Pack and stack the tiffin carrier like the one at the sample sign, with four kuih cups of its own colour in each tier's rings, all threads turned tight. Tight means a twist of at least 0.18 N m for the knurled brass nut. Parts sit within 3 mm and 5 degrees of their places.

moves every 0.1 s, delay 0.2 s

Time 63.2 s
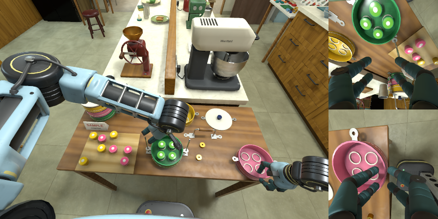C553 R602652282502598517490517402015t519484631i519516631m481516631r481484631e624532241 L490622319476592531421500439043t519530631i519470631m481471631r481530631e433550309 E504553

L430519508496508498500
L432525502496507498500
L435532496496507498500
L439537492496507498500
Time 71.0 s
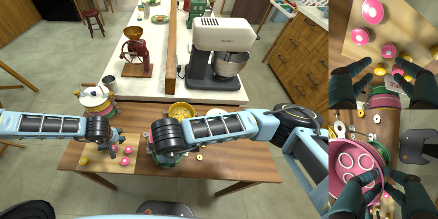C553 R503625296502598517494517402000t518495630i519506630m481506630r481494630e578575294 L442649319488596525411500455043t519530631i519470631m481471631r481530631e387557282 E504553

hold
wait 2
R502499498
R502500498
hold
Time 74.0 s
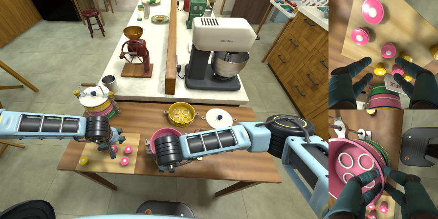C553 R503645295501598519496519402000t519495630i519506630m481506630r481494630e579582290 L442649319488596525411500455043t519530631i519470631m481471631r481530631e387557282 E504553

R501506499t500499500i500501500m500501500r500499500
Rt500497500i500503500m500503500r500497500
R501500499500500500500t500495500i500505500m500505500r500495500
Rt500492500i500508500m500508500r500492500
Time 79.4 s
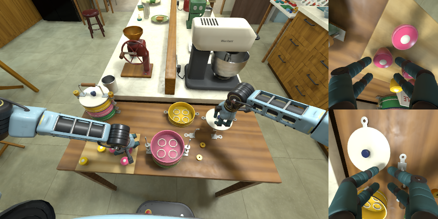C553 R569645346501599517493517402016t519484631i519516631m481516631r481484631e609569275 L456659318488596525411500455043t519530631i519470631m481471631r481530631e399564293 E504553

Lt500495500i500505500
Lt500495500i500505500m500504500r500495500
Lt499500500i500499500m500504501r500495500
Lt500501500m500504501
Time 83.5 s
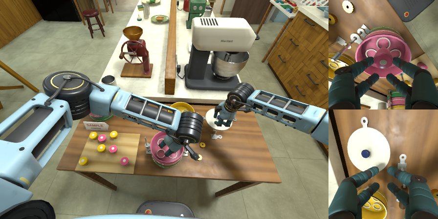C553 R569646346501599517493517402016t519484631i519516631m481516631r481484631e609569275 L507635309482596521425500434032t519524631i519476631m481484629r481514629e444562308 E504553

L499527499
L499528499
L498523499
L498519499t500496499i500508498
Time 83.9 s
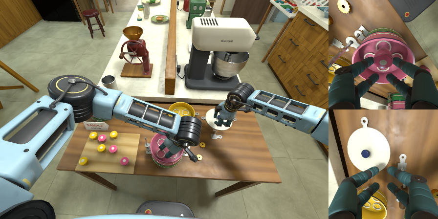C553 R569646346501599517493517402016t519484631i519516631m481516631r481484631e609569275 L507641309481596521425500434032t519524631i519476631m481484629r481514629e445564308 E504553

L499511499t500499500i500503500
Lt500501500i500499500m500499500r500501500
Lt500503500i500497500m500496500r500504500
Lt500505500i500495500m500494500r500506500
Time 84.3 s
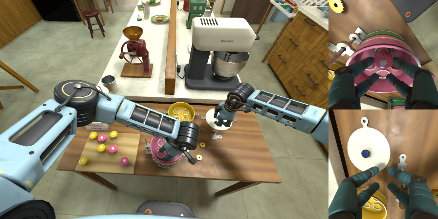C553 R569646346501599517493517402016t519484631i519516631m481516631r481484631e609569275 L507647309481596521425500434034t519525631i519475632m481484629r481514629e446567307 E504553

Lt500507500i500494499m500489501r500512501
Lt500502500i500497499m500490501r500511501
Li500499500r500509502
Lm500496501r500506501
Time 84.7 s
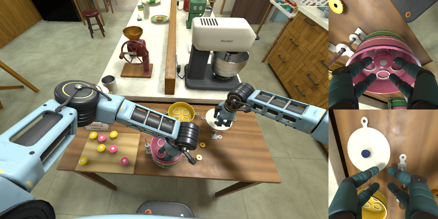C553 R569646346501599517493517402016t519484631i519516631m481516631r481484631e609569275 L507647309482596521425500434044t519531631i519470631m481476630r481522629e446568307 E504553

hold
hold
L499489499m500499500
L498478498
L495467495
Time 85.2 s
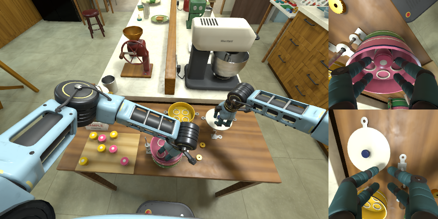C553 R569646346501599517493517402016t519484631i519516631m481516631r481484631e609569275 L507647309482596521425500434044t519530631i519470631m481471631r481529631e446568307 E504553

L489465491500499500500
L475473482501494501500
L461485473501489501500
L449497470502483502500
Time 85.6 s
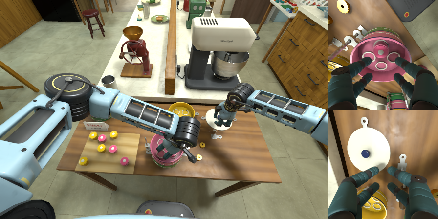C553 R569646346501599517493517402016t519484631i519516631m481516631r481484631e609569275 L505637308482596521425500433044t519530631i519470631m481470631r481530631e443563308 E504553

L441505472502479503500
L436511477502476504500e455510491
L434515484502475505500e452510488
L433518491502475505500e450506485
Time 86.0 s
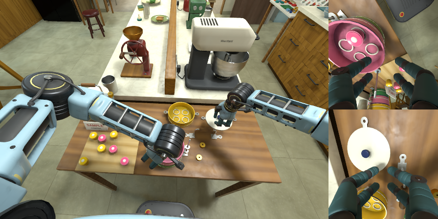C553 R569646346501599517493517402016t519484631i519516631m481516631r481484631e609569275 L489636299477595519439501421044t519530631i519470631m481470631r481530631e433562308 E504553

L434519498502476505500e450502482
L439518504501478504500
L445518509501481503500
L455518512500487503500
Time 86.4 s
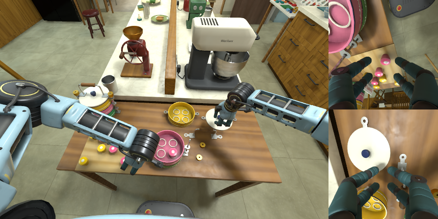C553 R569645346501599517493517402016t519484631i519516631m481516631r481484631e609569275 L468641297468594514463501407044t519530631i519470631m481470631r481530631e417564303 E504553

L464518513
L477513509
hold
hold
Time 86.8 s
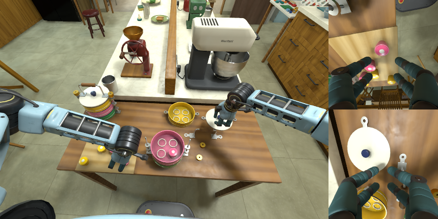C553 R569646346501599517493517402016t519484631i519516631m481516631r481484631e609569275 L453647301464593509476500403044t519530631i519470631m481470631r481530631e405564297 E504553

hold
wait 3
L501500499
hold
hold
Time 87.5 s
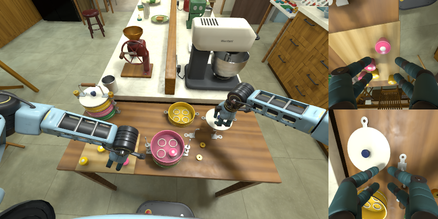C553 R569646346501599517493517402016t519484631i519516631m481516631r481484631e609569275 L451649302463593509477500403044t519530631i519470631m481470631r481530631e403564296 E504553

hold
hold
L500508500
L500516500
L500521499
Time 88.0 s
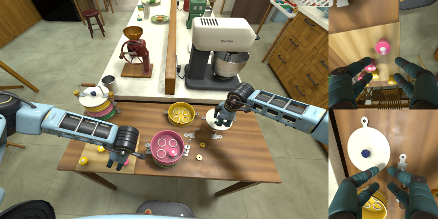C553 R569646346501599517493517402016t519484631i519516631m481516631r481484631e609569275 L452649302463593509477500403044t519530631i519470631m481470631r481530631e403564296 E504553

L501521499
L500518499
L500515499501500499500
L500510499
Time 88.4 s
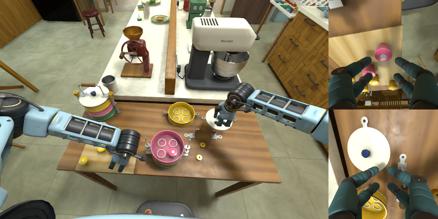C553 R569646346501599517493517402016t519484631i519516631m481516631r481484631e609569275 L452655302463593508477500403044t519530631i519470631m481470631r481530631e405567297 E504553

hold
hold
Lt500495500i500505500m500506500r500495500
Lm500510500r500490500
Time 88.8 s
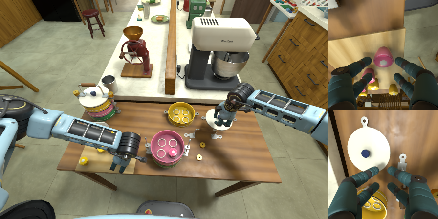C553 R569646346501599517493517402016t519484631i519516631m481516631r481484631e609569275 L452659302464593509477500403044t519530631i519470631m481470631r481530631e406569297 E504553

Lt500495500i500505500m500505500r500496500
Lt500495500i500506500m500505500r500496500
Lt500499500i500502499m500501500r500499500
Lt500497499i500507498m500506499r500494499
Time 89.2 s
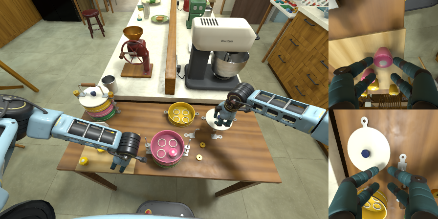C553 R569646346501599517493517402016t519484631i519516631m481516631r481484631e609569275 L452659302464593509477501403035t519525631i519474631m481477631r481523631e406569297 E504553

Lt500495498i500510497m500507498r500492498
Lt500494498m500508498r500492498
Lt500494499
hold
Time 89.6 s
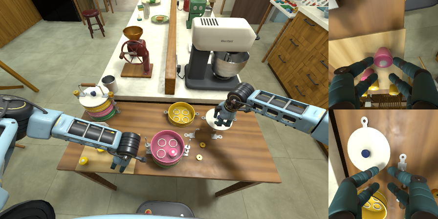C553 R569646346501599517493517402016t519484631i519516631m481516631r481484631e609569275 L452659302464593509477501403033t519524631i519475631m481482630r481518630e406569297 E504553

Lr500499500
hold
hold
L500489499
L501478498
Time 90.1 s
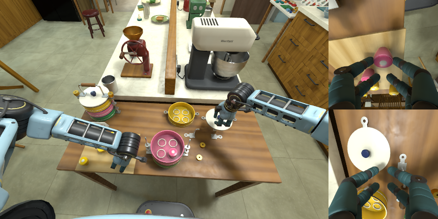C553 R569646346501599517493517402016t519484631i519516631m481516631r481484631e609569275 L452659302464593509477501403033t519524631i519475631m481486629r481514629e406569297 E504553

L506468497
L513462495
L523458494
L533457493500498501500
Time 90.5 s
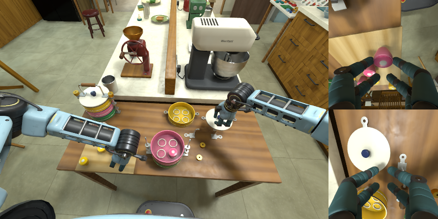C553 R569646346501599517493517402016t519484631i519516631m481516631r481484631e609569275 L453652302464593509477501403033t519524631i519475631m481486629r481514629e405566297 E504553

L542459494500492501500
L549462496500485501500
L554467500500477500500
L556473503499472500500e551495518
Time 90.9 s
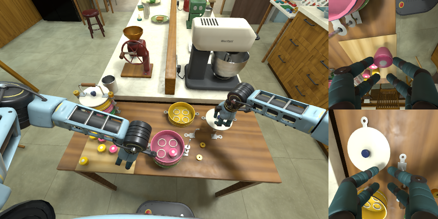C553 R569646346501599517493517402016t519484631i519516631m481516631r481484631e609569275 L464638300463593508481501402033t519524631i519475631m481486629r481514629e411562301 E504553

L557480508500469499500e552492515
L557486514500468499500e551495511
L556493520500467499500
L553499525500468499500
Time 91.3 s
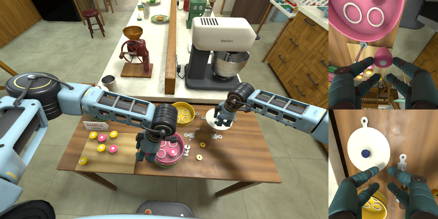C553 R569645346501599517493517402016t519484631i519516631m481516631r481484631e609569275 L482629301462592496512500401033t519524631i519475631m481486629r481514629e427561307 E504553

L547505528501473499500
L539510530501479499500
L530514528501487499500
L522516525
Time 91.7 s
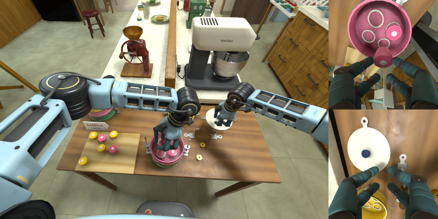C553 R569645346501599517493517402016t519484631i519516631m481516631r481484631e609568275 L500629309466592483545500411033t519524631i519475631m481486629r481514629e442562308 E504553

L513513517
hold
L500503503
hold
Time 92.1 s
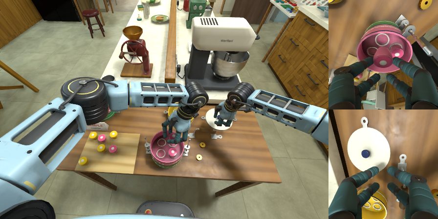C553 R569645346501599517493517402016t519484631i519516631m481516631r481484631e609568275 L507633316468592480553500415033t519524631i519475631m481486629r481514629e453565307 E504553

hold
L498500499501500500500
hold
hold
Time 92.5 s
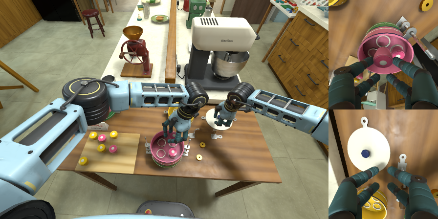C553 R569645346501599517493517402016t519484631i519516631m481516631r481484631e609568275 L508634317468593481552500415033t519524631i519475631m481486629r481514629e454565306 E504553

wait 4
L498499499
hold
hold
hold
L499510499
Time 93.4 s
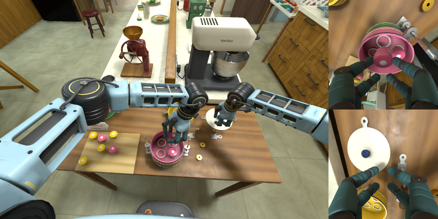C553 R569645346501599517493517402016t519484631i519516631m481516631r481484631e609568275 L507634317468593481552501415033t519524631i519475631m481486629r481514629e453565306 E504553

L499521499
L500527499499500499500
L499527498
L499523499
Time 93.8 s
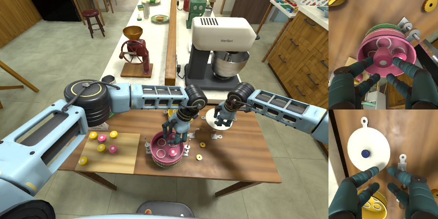C553 R569645346501599517493517402016t519484631i519516631m481516631r481484631e609568275 L507637317468593481553501415033t519524631i519475631m481486629r481514629e454566306 E504553

L499519499t500495499i500507499
L499511499t500498500i500502500
Lt500501500i500499500m500499500r500501500
Lt500504500i500497500m500497500r500503500
